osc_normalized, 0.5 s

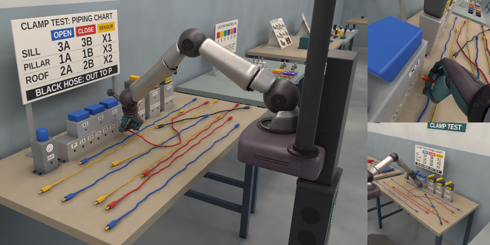R 734 -15 25, 38 12 -92, 7 -99 -11, 3, tips 19 34 106, 18 58 107, 7 46 63, -10 43 56, -22 42 51. Base. Camera -234 1180 671, 46 -81 -37, -87 -50 2

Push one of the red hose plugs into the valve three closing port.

[0.030, -0.002, 0.001, 0.000, 0.000, 0.000, 1.00, -0.006, 0.013, -0.008, 0.000, -0.006, -0.005, 0.000, 0.000, 0.000, 0.000, 0.000, 0.000, 0.000, 0.000, 0.000, 0.000, 0.000, 0.000]
